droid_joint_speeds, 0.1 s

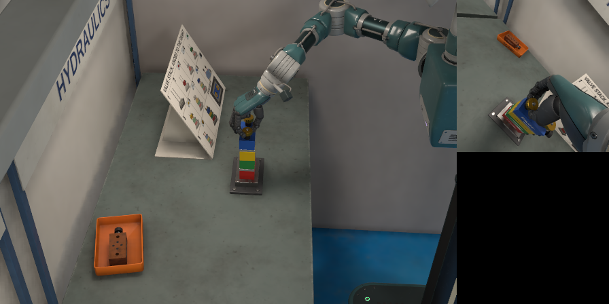R joints 88 41 -92 106 57 -65 58, 582 -52 209, -1 1 -100, 97 25 0, 19, tips 6 30 123, 24 61 125, 6 65 125, -10 40 60, -21 40 55. Torso joints 792. Base. Camera 526 1407 1334, 6 -77 -64, -100 -7 -1

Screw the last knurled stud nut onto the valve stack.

[0.05, -0.34, -0.05, -0.05, -0.24, -0.84, 1.12, 0.98, 0.014, 0.003, -0.004, 0.004, 0.012, 0.004, -0.003, -0.014, -0.009, 0.001, 0.009, -0.017, 0.000, 0.000, 0.000, -0.001, 0.000, 0.000, 0.00]
